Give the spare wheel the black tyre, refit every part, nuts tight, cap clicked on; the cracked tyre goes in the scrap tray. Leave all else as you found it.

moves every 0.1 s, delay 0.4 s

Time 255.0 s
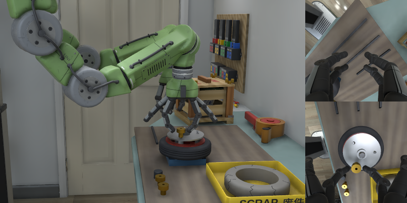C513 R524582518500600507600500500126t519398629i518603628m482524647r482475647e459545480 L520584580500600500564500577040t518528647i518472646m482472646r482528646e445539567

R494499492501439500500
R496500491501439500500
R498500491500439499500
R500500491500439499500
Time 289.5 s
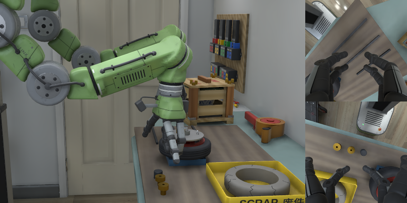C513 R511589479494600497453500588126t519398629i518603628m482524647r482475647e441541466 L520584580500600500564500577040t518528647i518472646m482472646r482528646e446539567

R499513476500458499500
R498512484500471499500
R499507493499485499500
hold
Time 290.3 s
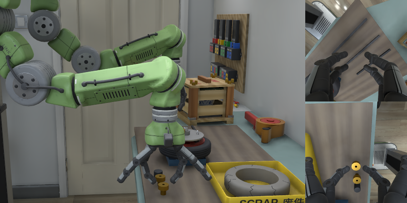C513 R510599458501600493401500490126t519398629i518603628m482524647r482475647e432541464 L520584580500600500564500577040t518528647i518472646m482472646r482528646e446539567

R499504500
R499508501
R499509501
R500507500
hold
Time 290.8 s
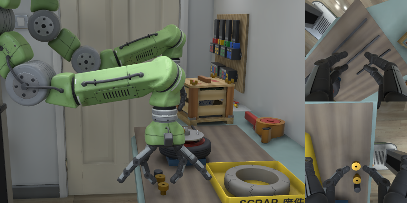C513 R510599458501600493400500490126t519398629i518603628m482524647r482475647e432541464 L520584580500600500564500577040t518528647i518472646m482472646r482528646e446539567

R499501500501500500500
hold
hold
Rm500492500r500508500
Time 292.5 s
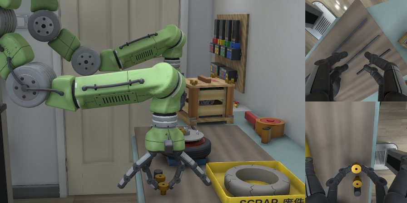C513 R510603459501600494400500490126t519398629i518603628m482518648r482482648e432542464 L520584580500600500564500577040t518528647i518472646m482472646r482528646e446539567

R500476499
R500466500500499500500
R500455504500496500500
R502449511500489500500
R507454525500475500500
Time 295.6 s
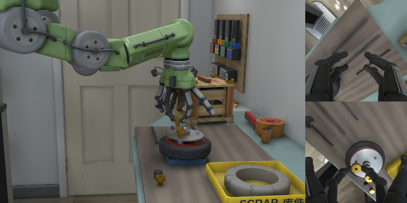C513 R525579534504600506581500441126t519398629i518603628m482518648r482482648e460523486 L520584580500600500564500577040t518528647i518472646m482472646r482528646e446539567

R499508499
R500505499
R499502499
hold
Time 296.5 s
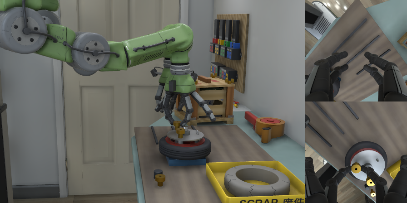C513 R525582535504600506581500441126t519398629i518603628m482518648r482482648e460524486 L519584580500600500564500577040t518528647i518472646m482472646r482528646e446539567

R504500492500560500500
R502500491500561500500
R500501490500561500500
R498500490500561500500
R496500491500561500500
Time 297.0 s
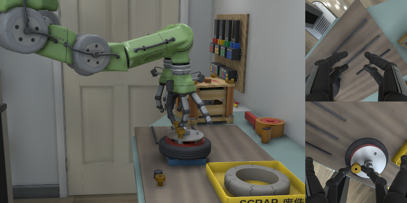C513 R526582533506600503549500413126t519398629i518603628m482518648r482482648e460526486 L519584581500600500564500577040t518528647i518472646m482472646r482528646e446539567

R495500492500561500500
R493500493500560500500
R492500495500560501500
R491500497499561501500
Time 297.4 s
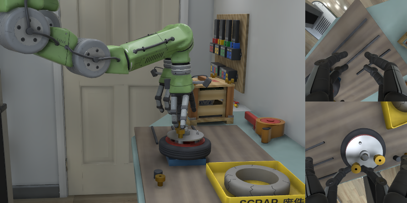C513 R526582529506600498464500407126t519398629i518603628m482518648r482482648e460528486 L520584580500600500564500577040t518528647i518472646m482472646r482528646e446539567

R491500498499561501500
R491500500500561500500
R491500502500561500500
R492500504500561501500
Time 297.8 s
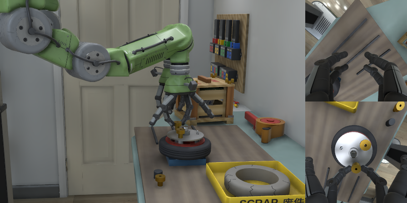C513 R524582527502600494406500467126t519398629i518603628m482518648r482482648e460531486 L519584580500600500564500577040t518528647i518472646m482472646r482528646e446539567

R493500505500560501500
R495500506500560501500
R496500507499560501500
R498500508500561501500
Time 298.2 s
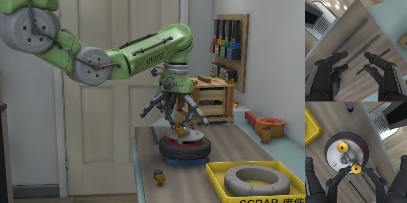C513 R520582527497600495414500552126t519398629i518603628m482518648r482482648e460533486 L519584580500600500564500577040t518528647i518472646m482472646r482528646e446539567

R500500508500561500500
R502500507500561500500
R503500507500560500500
R505500506500560500500
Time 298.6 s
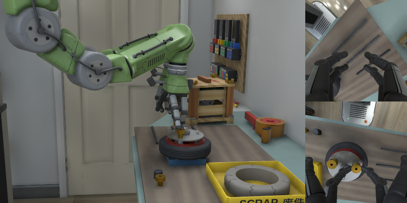C513 R518582530493600499484500599126t519398629i518603628m482518648r482482648e461536487 L519584580500600500564500577040t518528647i518472646m482472646r482528646e446539567

R506500505500561500500
R507500503500561500500
R507500501501557500500
R505500500501537500500
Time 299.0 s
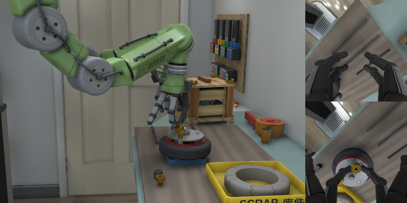C513 R519582534495600504565500576126t519398629i518603628m482518648r482482648e462540487 L519584580500600500564500577040t518528647i518472646m482472646r482528646e446539567

hold
R500500499500502500500
hold
Rm500506500r500494500
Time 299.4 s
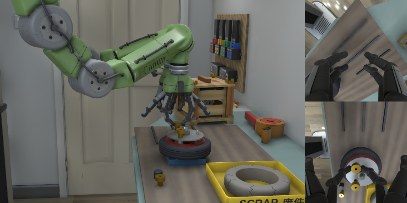C513 R522582535500600507600500504126t519398629i518603628m482518648r482481648e462541488 L520584580500600500564500577040t518528647i518472646m482472646r482528646e446539567

Rm500507500r500493500
R499500499r500493499
Rm500505500r500495500
Rm500502499r500499499
Rm500500499r500501499
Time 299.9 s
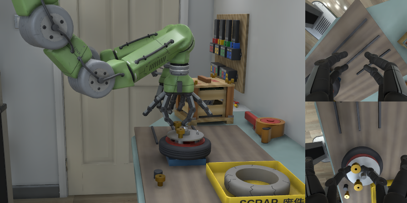C513 R523582535500600507600500499126t519398629i518603628m482519647r482479648e463542488 L519584580500600500564500577040t518528647i518472646m482472646r482528646e446539567

Rr500502500
Rr500501500
hold
hold
R496497498500476500500
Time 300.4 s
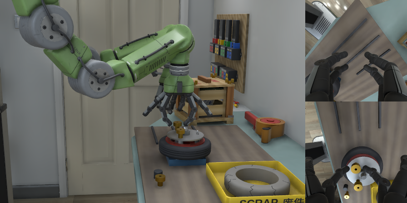C513 R523583535500600507600500499126t519398629i518603628m482524647r482475647e462542488 L519584580500600500564500577040t518528647i518472646m482472646r482528646e446539567

R492495497500452500500
R491496496501440500500
R491498495501439500500
R493500493500439499500
R495500492500439499500
R496500491500439500500
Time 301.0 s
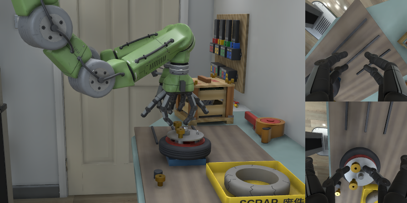C513 R521582535498600507595500531126t519398629i518603628m482524647r482475647e462541488 L520584580500600500564500577040t518528647i518472646m482472646r482528646e446539567

R498499491500440500500
R500499491500439500500
R502499491500439499500
R503500492500439499500
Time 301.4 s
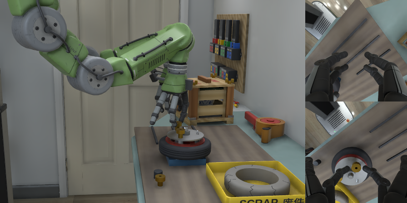C513 R519581533494600503537499593126t519398629i518603628m482524647r482475647e462539487 L519584580500600500564500577040t518528647i518472646m482472646r482528646e446539567

R505500493500440500500
R506499494500439500500
R507499496500439499500
R507500498500439499500
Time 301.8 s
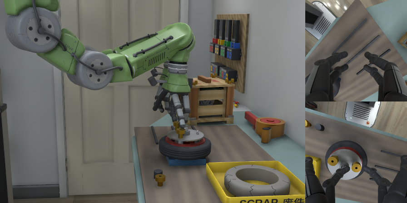C513 R519581529494600497453499588126t519398629i518603628m482524647r482476647e461536487 L520584580500600500564500577040t518528647i518472646m482472646r482528646e446539567

R507499500500440499500
R507499502500440500500
R507499503501439500500
R506499505501439499500
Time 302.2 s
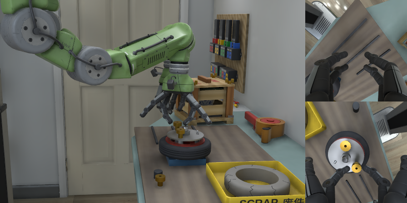C513 R522581527498600494402500521126t519398629i518603628m482524647r482476647e461533486 L520584580500600500564500577040t518528647i518472646m482472646r482528646e446539567

R504500506501440499500
R502499507500440499500
R500499507500440499500
R499499507501439500500
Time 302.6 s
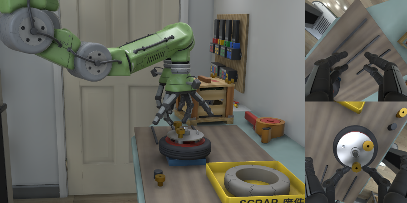C513 R525581528504600495421499439126t519398629i518603628m482524647r482476647e461530486 L520584580500600500564500577040t518528647i518472646m482472646r482528646e446539567

R497500507501439500500
R496501507501440499500
R494502506500444499500
R496501503500464500500
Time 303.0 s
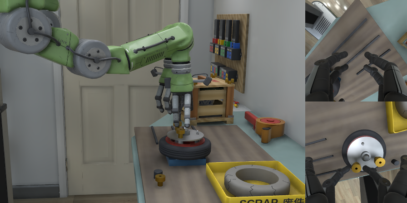C513 R527581531507600500496500400126t519398629i518603628m482524647r482476647e460529486 L520584580500600500564500577040t518528647i518472646m482472646r482528646e446539567

R498501500500485500500m500502500
R499500499m500501500
hold
Rm500493500r500507500
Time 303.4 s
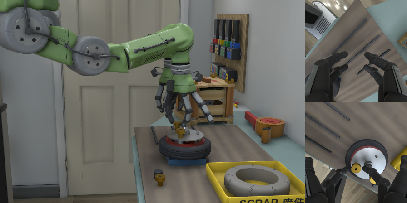C513 R526582534505600505572500431126t519398629i518603628m482523646r482476647e460527486 L520584580500600500564500577040t518528647i518472646m482472646r482528646e446539567

hold
Rm500493500r500507500
Rm500494500r500507500
Rm500493500r500508500
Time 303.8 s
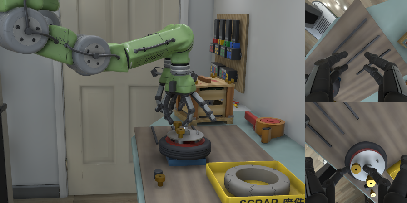C513 R525582535504600506581500441126t519398629i518603628m482525646r482476647e460526486 L520584580500600500564500577040t518528647i518472646m482472646r482528646e446539567

Rm500493500r500508499
Rm500492499r500511497
Rm500489498r500513496
Rm500487496
hold
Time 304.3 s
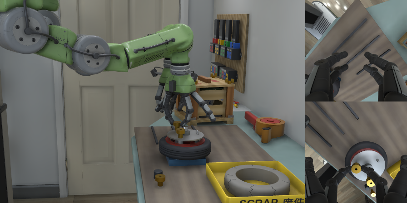C513 R525582535504600506581500441126t519398629i518603628m482519648r482481648e460526486 L519584580500600500564500577040t518528647i518472646m482472646r482528646e446539567

hold
R502500496500524500500
R504500494500549500500
R504500492500560500500
R502500491500560500500
R500501491500561500500
R498500491500561500500
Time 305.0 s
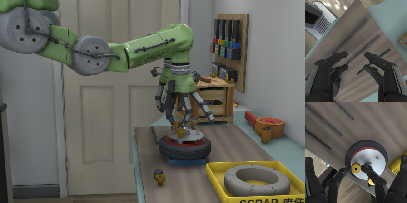C513 R526582534505600504566500425126t519398629i518603628m482518648r482481648e460526486 L519584580500600500564500577040t518528647i518472646m482472646r482528646e446539567

R496500491500561500500
R495500492500561500500
R494500493500561500500
R492500495499560500500
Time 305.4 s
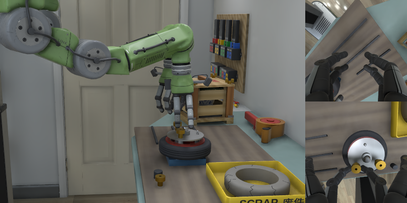C513 R527582530507600499485500401126t519398629i518603628m482518648r482482648e460529486 L520584580500600500564500577040t518528647i518472646m482472646r482528646e446539567

R491500497499561501500
R491500498500561501500
R491500500500560500500
R491500502499560500500
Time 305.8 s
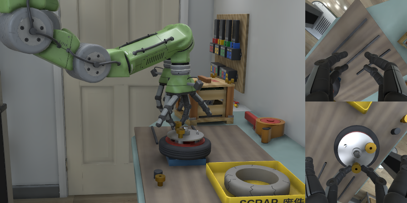C513 R525582527504600495415501448126t519398629i518603628m482518648r482482648e460531486 L519584580500600500564500577040t518528647i518472646m482472646r482528646e446539567

R492500504500561501500
R493500505500561501500
R495500506500561501500
R496500507500561500500
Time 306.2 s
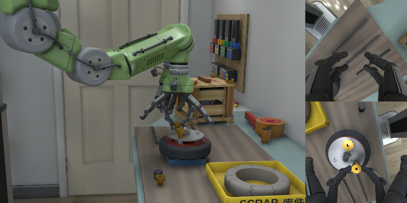C513 R521582527498600494405500531126t519398629i518603628m482518648r482482648e461534486 L520584580500600500564500577040t518528647i518472646m482472646r482528646e446539567

R498500508500561500500
R500500508500560501500
R502500508500561501500
R503500507500561500500
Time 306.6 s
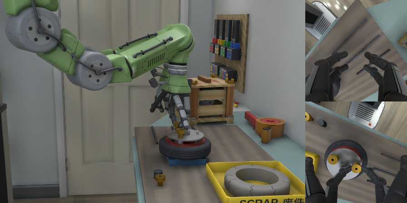C513 R518582529493600498463500593126t519398629i518603628m482518648r482482648e461536487 L519584580500600500564500577040t518528647i518472646m482472646r482528646e446539567

R505500506500561500500
R506500505500560500500
R507500503500560500500
R507500501501557500500
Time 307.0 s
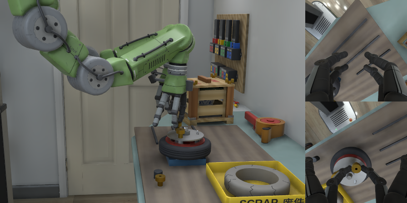C513 R519582533494600503547500588126t519398629i518603628m482518648r482482648e462540487 L519584580500600500564500577040t518528647i518472646m482472646r482528646e446539567

R505500500501537500500
hold
R500500499500502500500
R499500499
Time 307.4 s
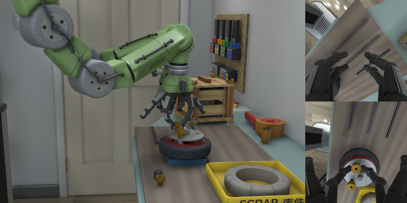C513 R521582535498600506598500522126t519398629i518603628m482518648r482482648e462542488 L519584580500600500564500577040t518528647i518472646m482472646r482528646e446539567

hold
Rm500506500r500494500
Rm500507500r500493500
Rr500493499
Rm500505499r500495499
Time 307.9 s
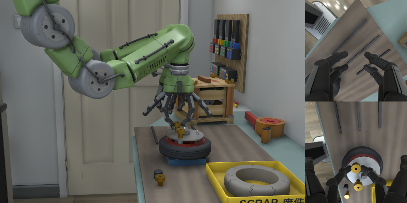C513 R523582535500600507600500499126t519398629i518603628m482518648r482482648e463542488 L519584580500600500564500577040t518528647i518472646m482472646r482528646e446539567

Rm500502499r500499499
Rm500500499
Rr500501499
hold
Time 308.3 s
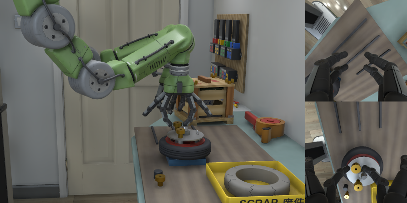C513 R523583535500600507600500500126t519398629i518603628m482524648r482475648e463542488 L520584580500600500564500577040t518528647i518472646m482472646r482528646e446539567

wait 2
R496497498500476500500
R492495497500452499500
R491496496501440499500
R492498495501440500500
R493500493500440500500
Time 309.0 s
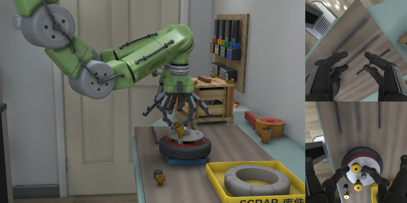C513 R522583535500600507600500502126t519398629i518603628m482524647r482475646e463542488 L520584580500600500564500577040t518528647i518472646m482472646r482528646e446539567

R495500492500439500500
R497500491500439500500
R498499491500439500500
R500499491500439499500
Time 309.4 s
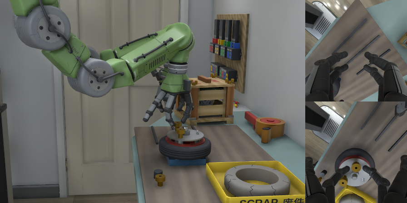C513 R519581534495600505565499576126t519398629i518603628m482524647r482475646e462541487 L519584580500600500564500577040t518528647i518472646m482472646r482528646e446539567

R501499491500439499500
R503500492500439499500
R505500493500439500500
R507499495500439500500
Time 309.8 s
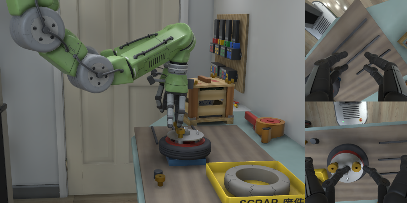C513 R518581530493600499484499599126t519398629i518603628m482524647r482475646e462538487 L520584580500600500564500577040t518528647i518472646m482472646r482528646e446539567

R507499496500440499500
R507499498501440499500
R507500499500440499500
R507499501500439499500
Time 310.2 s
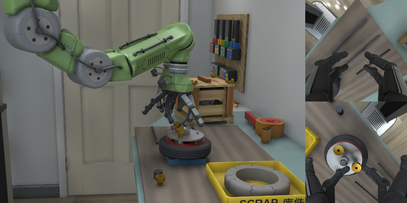C513 R520582527496600494414499551126t519398629i518603628m482524647r482475646e461535487 L519584580500600500564500577040t518528647i518472646m482472646r482528646e446539567

R506499503500439500500
R505499505500439500500
R505499506501440499500
R503499507501440499500
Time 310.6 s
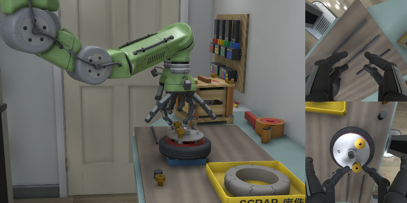C513 R524582527502600494405500468126t519398629i518603628m482524647r482475646e461533486 L520584580500600500564500577040t518528647i518472646m482472646r482528646e446539567

R501499507501440499500
R498499508501439499500
R497500507500439500500
R495501506500439500500
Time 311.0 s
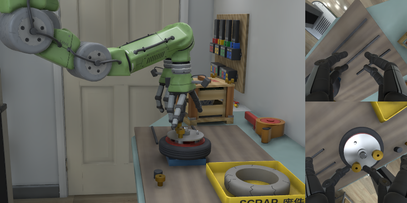C513 R527582529506600498464500407126t519398629i518603628m482524647r482475646e461531486 L520584580500600500564500577040t518528647i518472646m482472646r482528646e446539567

R495502506501444500500
R496502503501464499500
R498501500500486499500m500502499
hold
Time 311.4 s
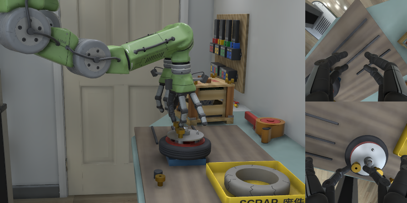C513 R526582533506600503548500412126t519398629i518603628m482524647r482475646e460529486 L519584580500600500564500577040t518528647i518472646m482472646r482528646e446539567

Rm500501500
Rm500494501r500507500
Rm500494501r500506501
Rm500493500r500507500
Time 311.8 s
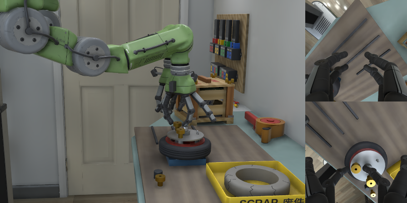C513 R525582534504600506581500441126t519398629i518603628m482525646r482475646e460527486 L520584580500600500564500577040t518528647i518472646m482472646r482528646e446539567

Rm500493499r500507500
Rr500508499
Rm500492499
Rm500492499r500509498
Rm500491498r500511497
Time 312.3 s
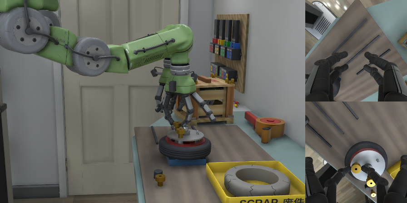C513 R525582535504600506580500440126t519398629i518603628m482520647r482480647e460527486 L520584580500600500564500577040t518528647i518472646m482472646r482528646e446539567

Rm500489497r500512496
Rm500488496
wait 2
R502499496500524500500
R504499493500548500500
R504500492500560500500
R502500491500560500500
R500499490500560500500
R498500490500560500500
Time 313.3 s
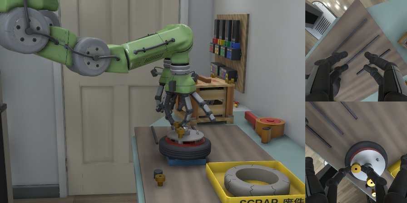C513 R525582534505600505573500432126t519398629i518603628m482518648r482481648e460528486 L520584580500600500564500577040t518528647i518472646m482472646r482528646e446539567

R496500491500561500500
R495499492500561500500
R493499493500561500500
R492500495499561501500
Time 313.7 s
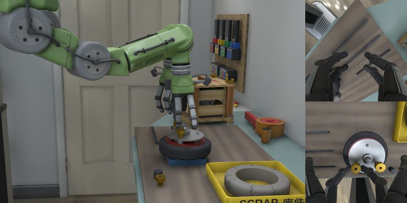C513 R527582531507600500496500400126t519398629i518603628m482517648r482481648e460530486 L520584580500600500564500577040t518528647i518472646m482472646r482528646e446539567

R492500497499561501500
R491499498500560501500
R491499500500560500500
R491500502500561500500
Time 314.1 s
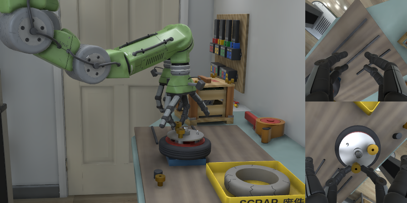C513 R525582527505600495421501439126t519398629i518603628m482517648r482481648e460532486 L520584580500600500564500577040t518528647i518472646m482472646r482528646e446539567

R492499504500561500500
R493499505500561501500
R495499507500561501500
R496500508500560501500
